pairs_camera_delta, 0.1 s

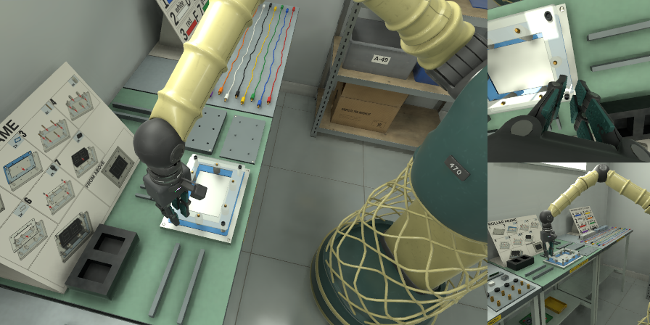R -158 111 722, -6 63 78, -65 57 -50, 18. Base. Camera 1568, 6 -63 -77

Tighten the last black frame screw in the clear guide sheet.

position x=+2 y=-3 z=+3 rotation rx=+1.3 ry=-17.1 rz=-21.5 | base forward=+0 left=+0 turn_left=+0.0
